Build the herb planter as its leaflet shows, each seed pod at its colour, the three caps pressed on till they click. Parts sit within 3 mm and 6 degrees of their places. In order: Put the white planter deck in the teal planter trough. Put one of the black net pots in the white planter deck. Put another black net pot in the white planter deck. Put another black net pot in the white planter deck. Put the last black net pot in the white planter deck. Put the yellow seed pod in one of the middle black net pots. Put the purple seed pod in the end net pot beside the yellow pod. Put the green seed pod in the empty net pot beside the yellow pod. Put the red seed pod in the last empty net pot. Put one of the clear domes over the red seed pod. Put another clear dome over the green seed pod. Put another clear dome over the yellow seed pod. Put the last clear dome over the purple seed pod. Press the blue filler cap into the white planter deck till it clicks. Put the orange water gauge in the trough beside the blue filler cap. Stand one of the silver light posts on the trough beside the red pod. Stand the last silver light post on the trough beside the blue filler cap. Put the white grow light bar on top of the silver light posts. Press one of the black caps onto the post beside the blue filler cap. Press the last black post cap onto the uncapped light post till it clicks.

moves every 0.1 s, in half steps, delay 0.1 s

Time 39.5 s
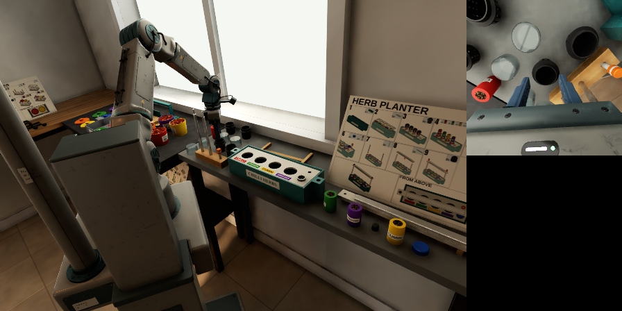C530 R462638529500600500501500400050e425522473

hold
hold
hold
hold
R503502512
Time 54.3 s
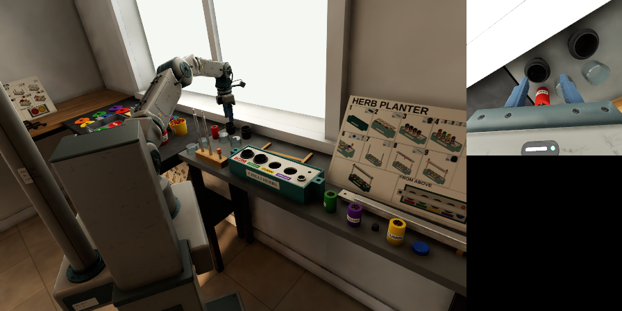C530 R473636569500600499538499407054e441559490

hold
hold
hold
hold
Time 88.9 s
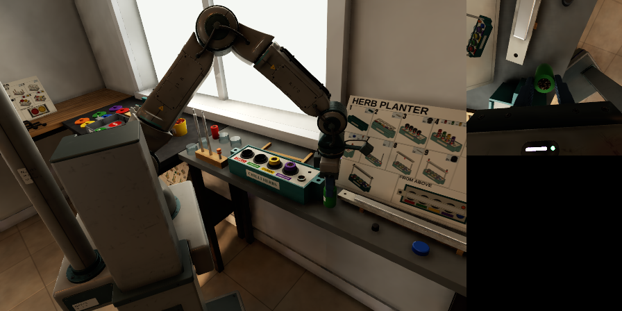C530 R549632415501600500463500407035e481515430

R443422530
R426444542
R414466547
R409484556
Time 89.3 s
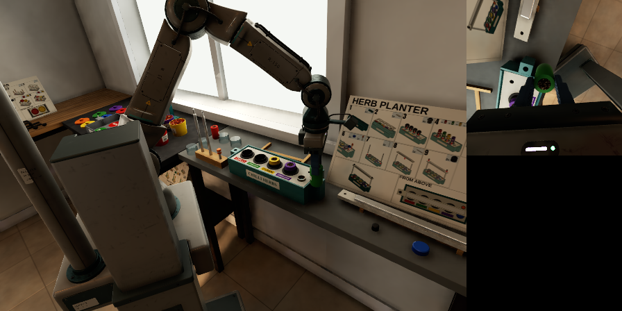C530 R536618422501600500463501407035e464504430

R412492562500500502500
R419494571
R428494580
R439494589
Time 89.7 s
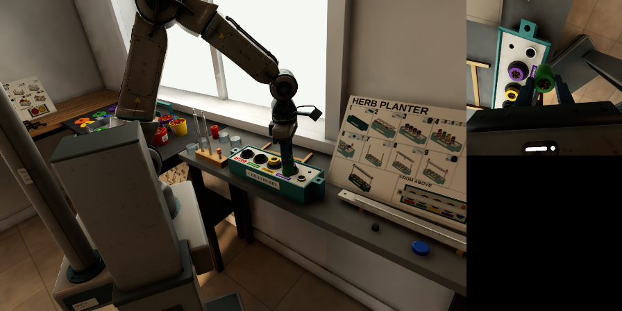C530 R518616436501600500463500407035e450498431

R450494596
R460496601
R467498602500500502500
R470504598
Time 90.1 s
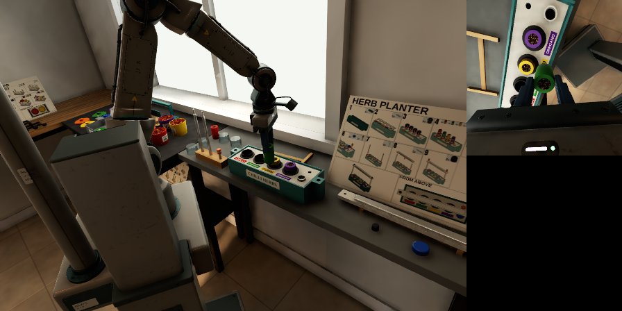C530 R508615453500600500463500407035e445498435

R475512585
R482522556
R491524529
R497516510
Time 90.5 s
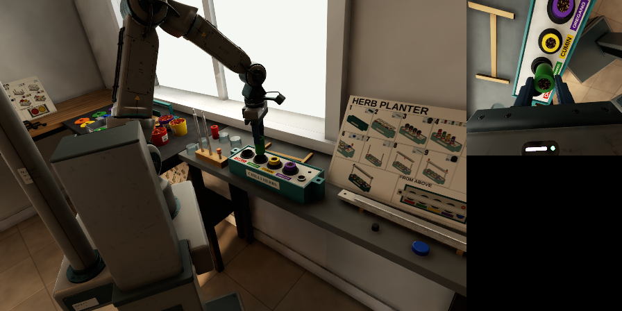C530 R503618471500600499463499407035e443502444

R500506502
hold
hold
R500508500
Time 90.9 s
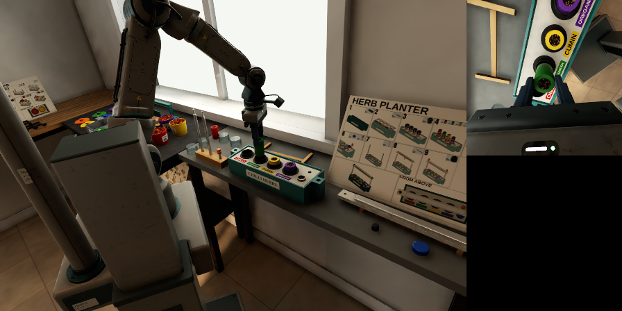C530 R503620472500600500463500407035e443502444

R500516500498500498500
R500520500
R500520500
R500526498
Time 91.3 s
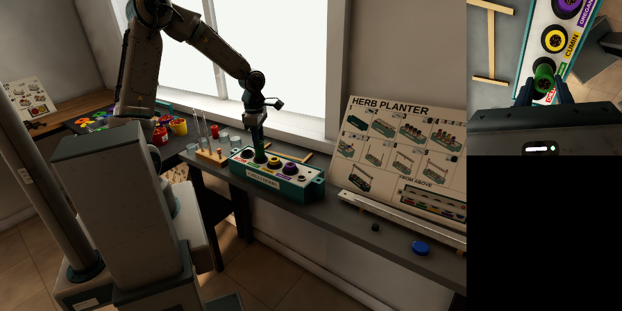C530 R503623472501600499463499407035e444504446

R500534500
R500538502
R500538500
R500532500
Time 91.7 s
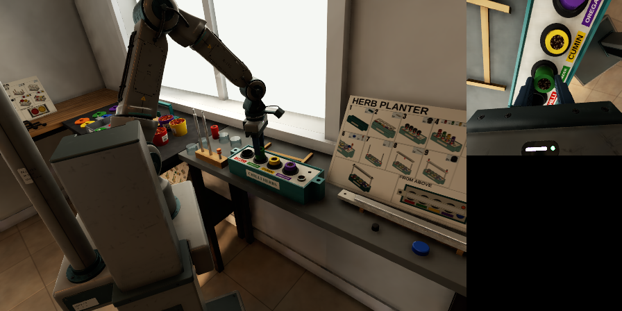C530 R503630472500600499463499407035e446506449

R500524500
R500514500
hold
hold
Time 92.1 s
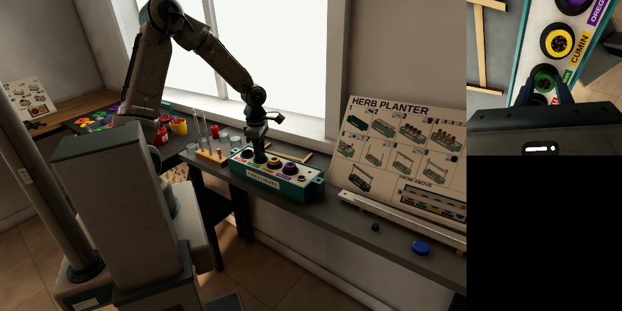C530 R503634472501600499463499407035e449509452

R500502500500500500511
hold
hold
hold
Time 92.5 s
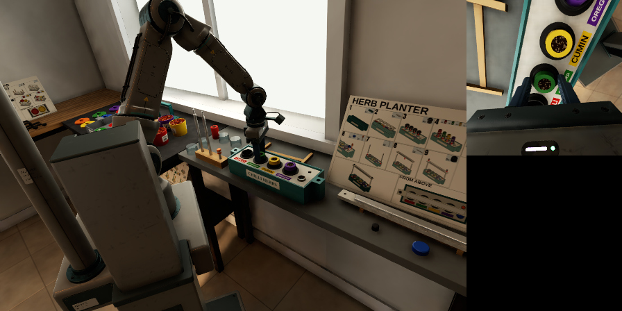C530 R503635472500600499463499407046e449509452

R500490500
R500474500
R488464519
R471468551
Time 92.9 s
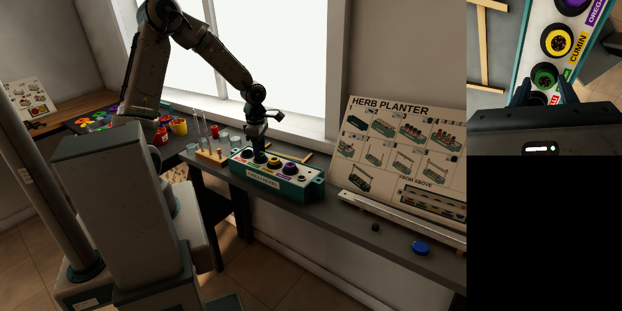C530 R502630473501600499463500407046e446507450

R458478581
R452488594
R450494596500500502503
R448498596
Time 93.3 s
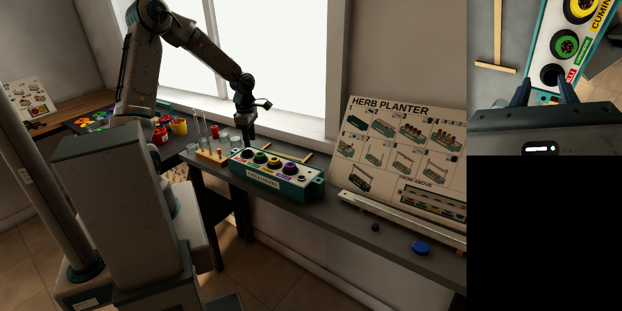C530 R492627491500600499463499407047e438508456

R448502598
R446504598
R448502598
R450502596502500500500
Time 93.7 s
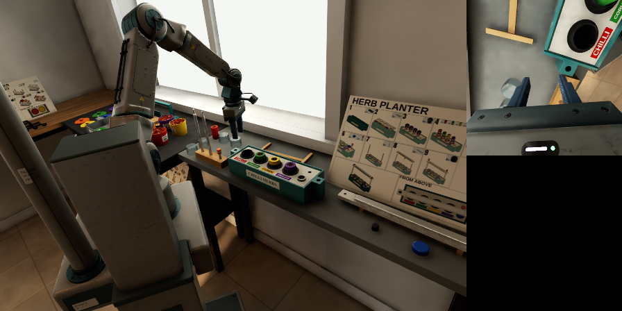C530 R483627510500600499463499407049e433512462

R448504596
R448504596
R448504598
R450506596
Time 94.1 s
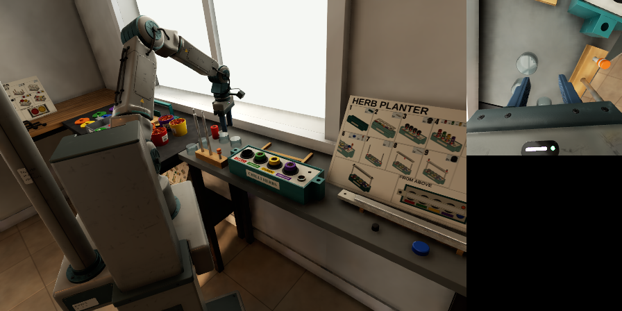C530 R470628533500600499462499407049e426522473

R448508596502500500503
R448512596
R449516592
R455522585
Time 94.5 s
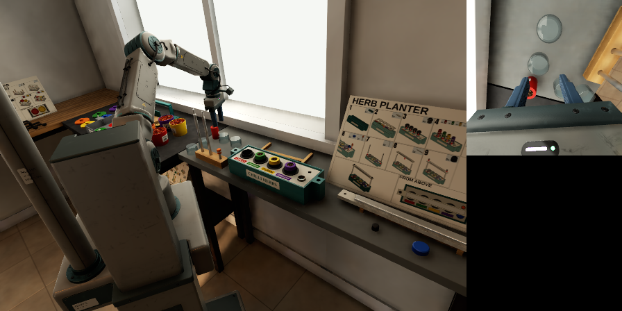C530 R459631553500600500462500407052e423535482

R467526566
R480530538
R494522517
R498510504
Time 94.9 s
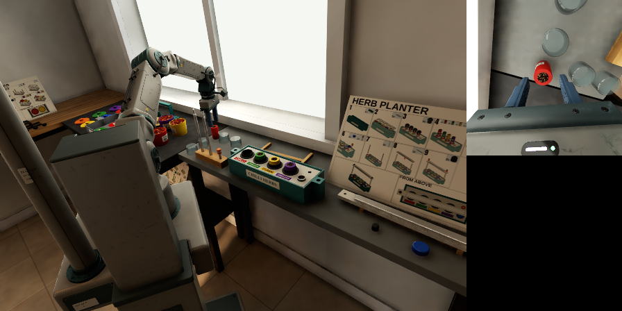C530 R455636563500600500462500407052e422545487

R500502500
hold
hold
R500508500
R500516500498500500500
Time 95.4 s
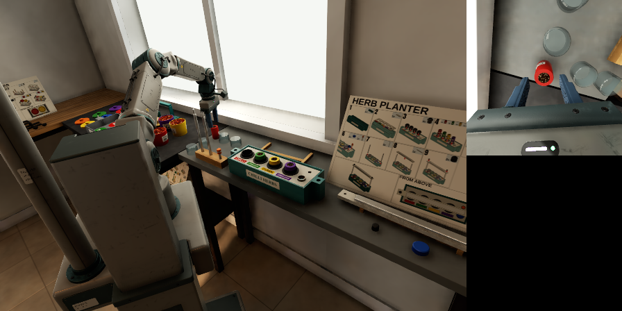C530 R455637563500600500462500407052e422545487

R500522500
R502522502
R502518500
R500512500
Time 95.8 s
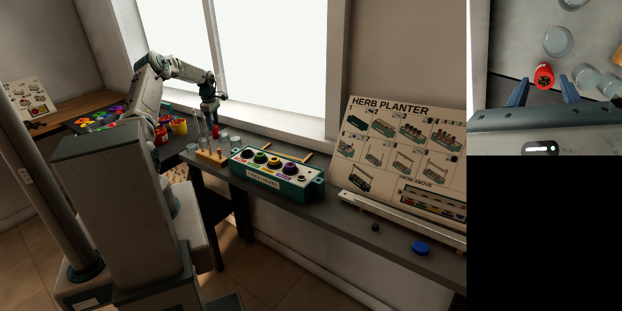C530 R455641563500600499462499407052e423548488

hold
hold
R500500500500500500474
hold
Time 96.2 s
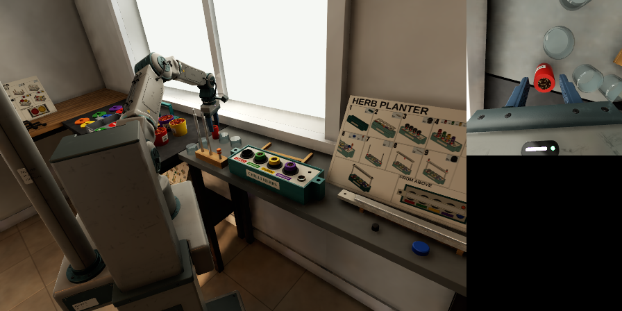C530 R455642563500600499462499407047e423548489

hold
hold
R500496500
R500484500
R502466498
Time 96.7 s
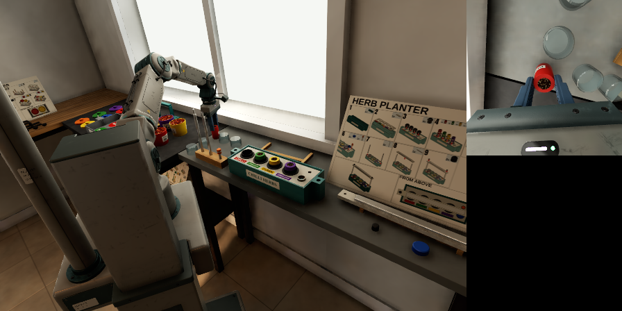C530 R455641563500600499462499407035e423548488

R505440489
R510422477
R518416460
R526422441
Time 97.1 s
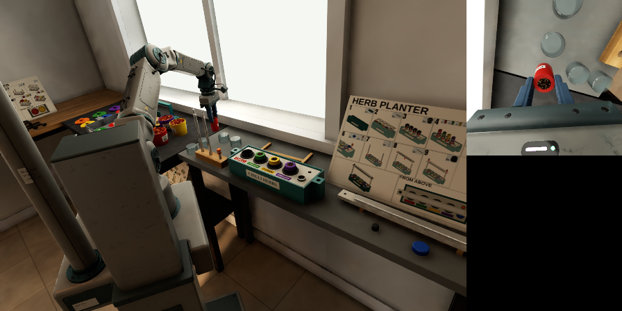C530 R457626558500600500462500407035e422537483

R534436426
R540450417
R541466411
R542478407500500500500
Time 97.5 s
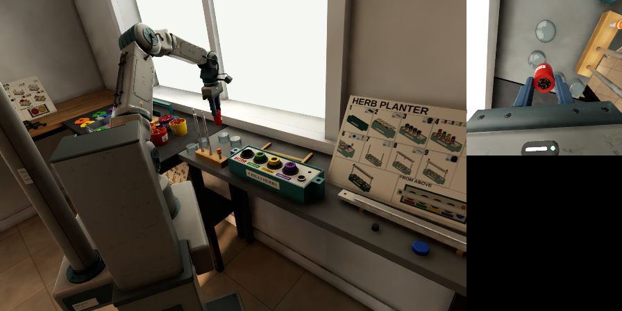C530 R463616544500600500462500407035e423525475

R544486405
R546492403
R544498405
R544500405
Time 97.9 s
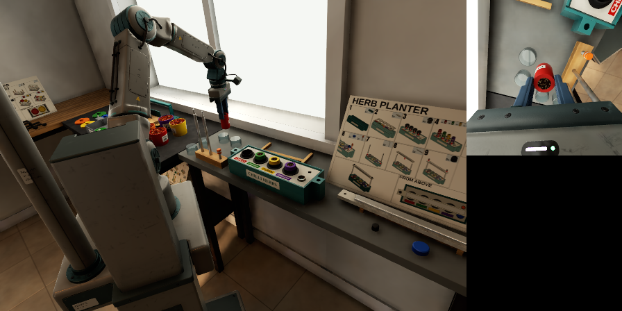C530 R473613523500600500462500407035e425513463

R544500405
R544502403
R544506405
R544508407
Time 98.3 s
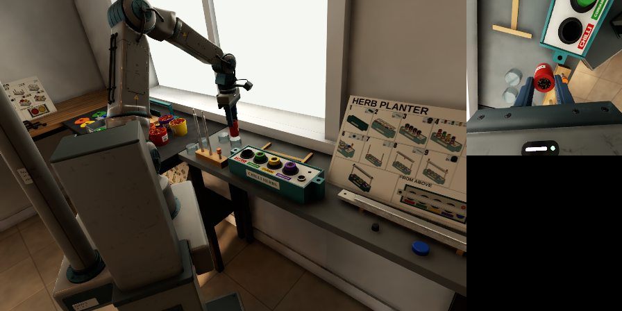C530 R483614501500600500463500407035e431504451

R541512411
R536518422
R525522447
R513524474
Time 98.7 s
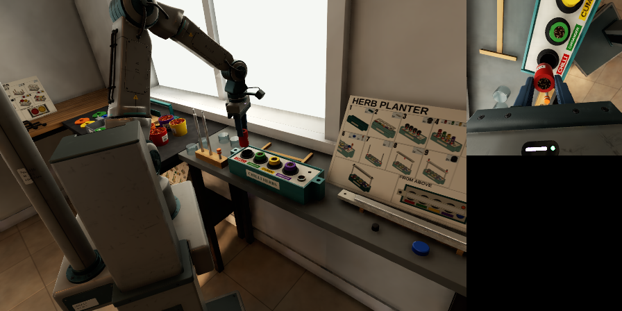C530 R491618485500600500463500407035e435502446

R503516492
hold
hold
R500508500
R500516500
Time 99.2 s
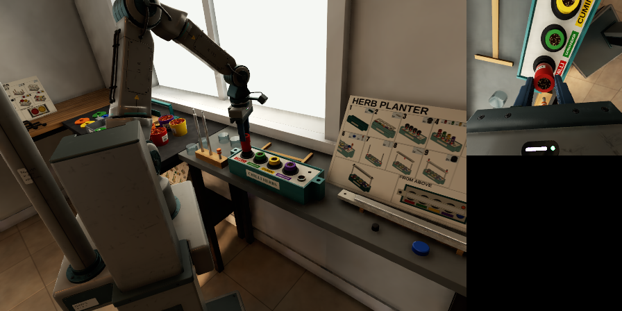C530 R491620483500600500463500407035e436502447

R500520500
R500518500
R500526500
R500534500
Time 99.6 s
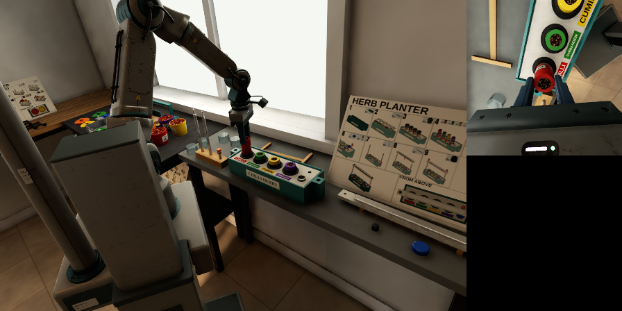C530 R491624483500600500463500407035e438504450

R500540500
R500540500
R500532500
R500524500
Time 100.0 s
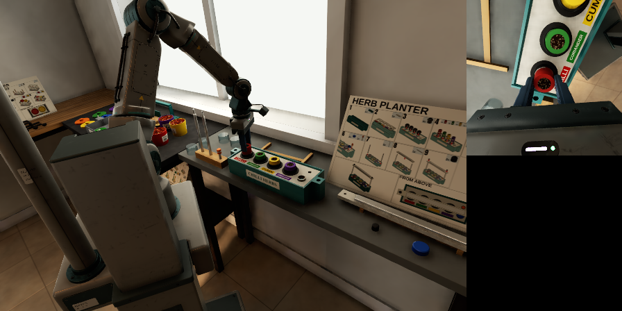C530 R491631483500600500463500407035e440507454

R500512500
hold
hold
R500502500498500500511
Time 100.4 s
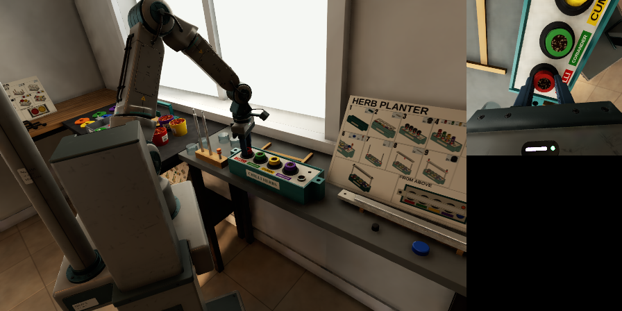C530 R491634483500600500463500407035e441509455

hold
R500502500500500500500
hold
R500488500
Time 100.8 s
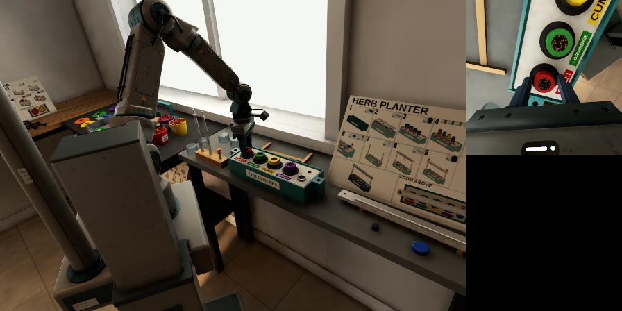C530 R491635483500600499462499407046e441509456

R498472502500498500500
R492464523500494500504
R482468558500488500500
R471484588500482500503
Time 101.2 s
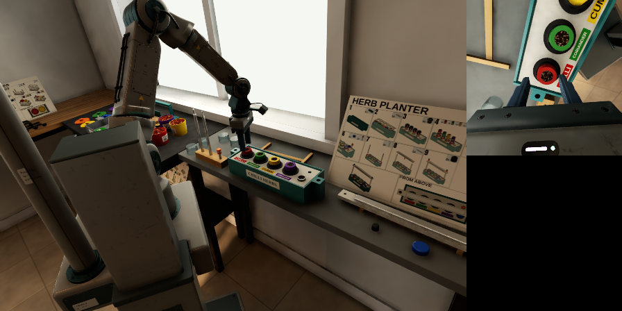C530 R489628489500600499467499406050e438507454

R465500602500480500500
R461508605500480500503
R455512605500480500500
R446514600502480500500
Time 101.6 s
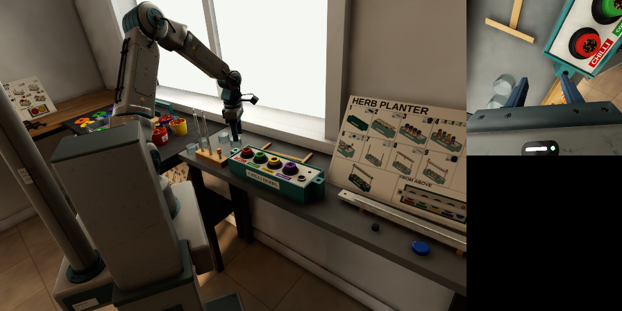C530 R482629508500600499479499402056e435512461

R437514593502482500500
R426512584502482500506
R415512575500482500500
R409514568500480500503
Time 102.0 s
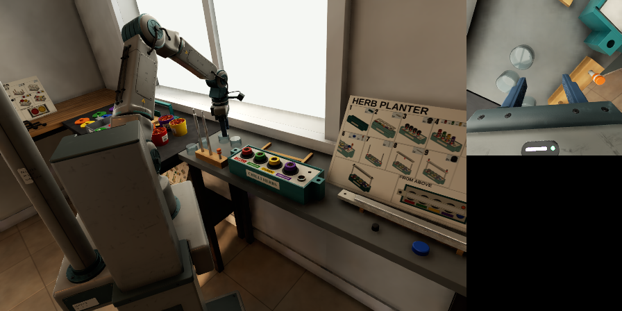C530 R468632527500600499493499400062e429519469

R404516560500480500500
R407522554502480502500
R413530549502482502500
R436536537500486500503
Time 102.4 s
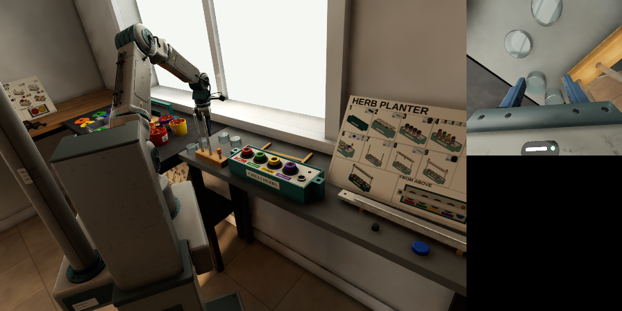C530 R449636540500600500507500400065e420524474

R464538520500490500500
R487528507502494500500
hold
R500502500
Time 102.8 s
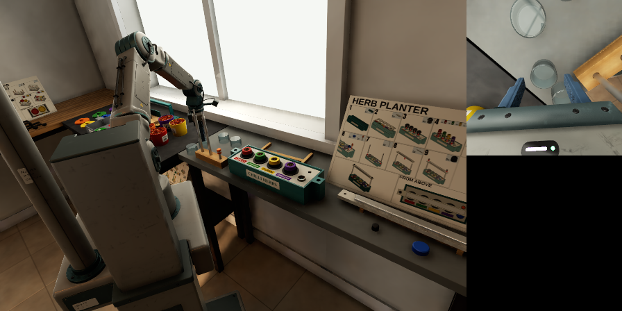C530 R442643544500600500514500401068e416530479

hold
hold
hold
R500510500
R500522500498500500500
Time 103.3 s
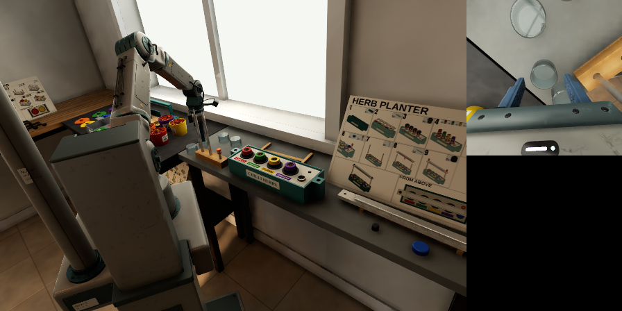C530 R442643544500600500514500401068e417530479

R500530500
R498530500
R500524500
R500516502
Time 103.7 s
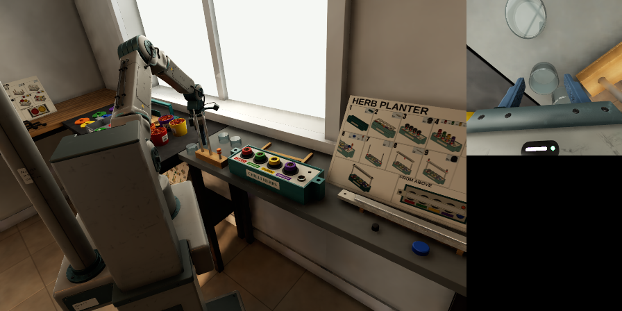C530 R441649544500600499514499401068e417534481

R500508500
hold
hold
R500500500500500500474
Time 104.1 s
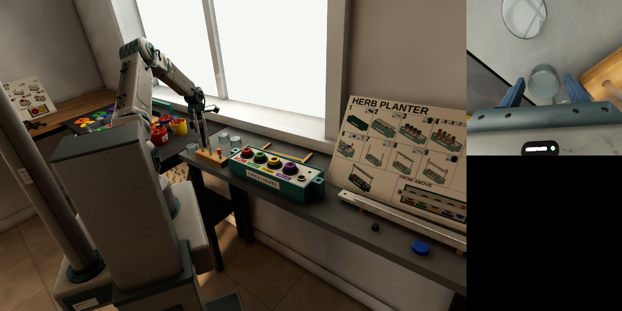C530 R441650544500600499514499401068e417534482

hold
hold
hold
R500498500
R502484500
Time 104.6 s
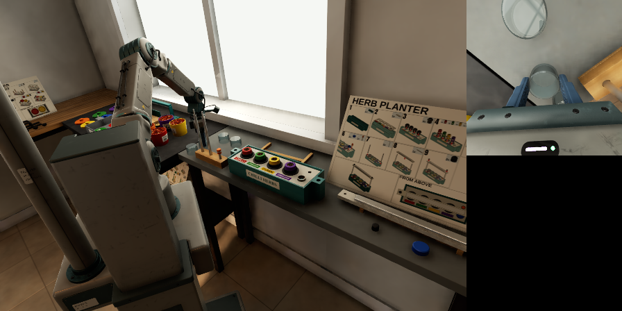C530 R441650544500600499514499401051e417534482

R504464498
R517442490
R534428480
R557432468
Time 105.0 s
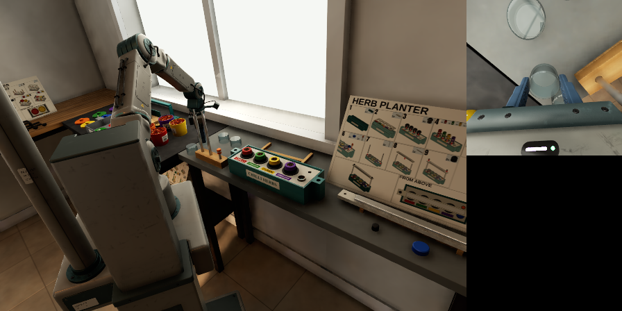C530 R444642543500600500514500401051e418527477

R574446458500500500500
R585462451
R589472446
R586478441
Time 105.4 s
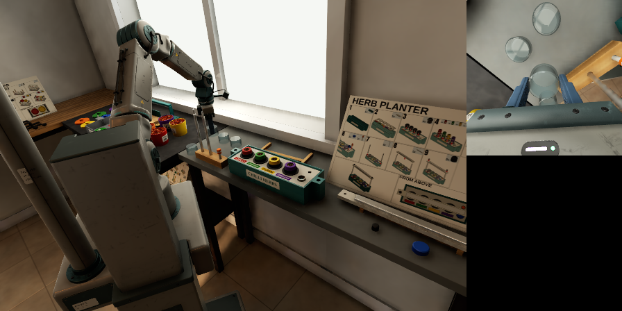C530 R457632535500600500514500401051e424521472

R582480435
R575480426
R566480419
R555480412
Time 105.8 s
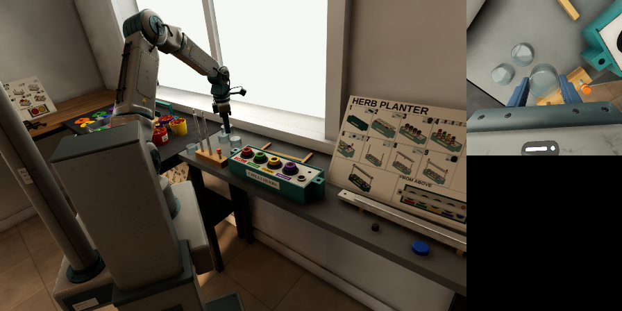C530 R475627521500600500514500401051e433515465

R546480407
R540480401
R536482402
R532492406
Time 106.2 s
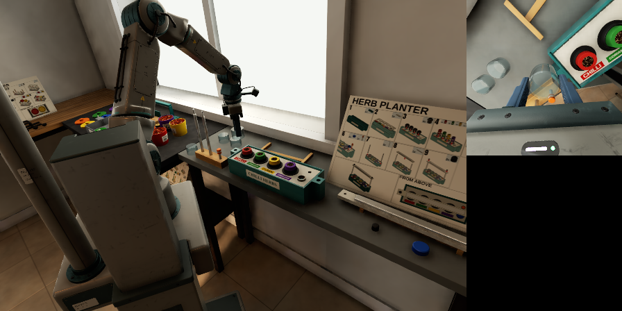C530 R486623499500600500514500401051e438505451

R527502417
R518514444
R509520471
R503516492
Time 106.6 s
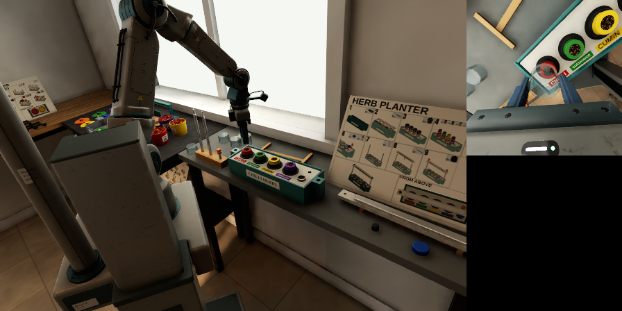C530 R491623485500600500514500401051e440503447

hold
hold
hold
R500510500
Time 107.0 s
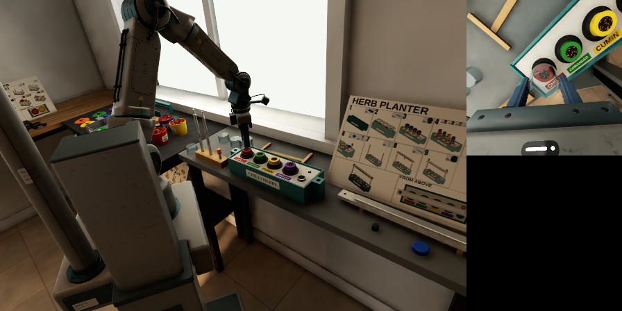C530 R491625484500600499514499401051e441503447

R500518500
R500524500
R500524500
R500520500
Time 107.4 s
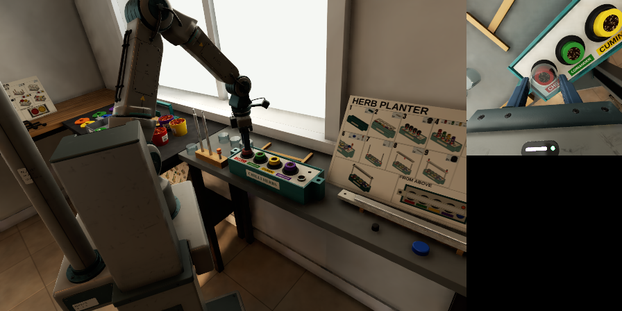C530 R491630483500600499514499401051e443505450

R500516500
R500514500
R500514500
R500508500
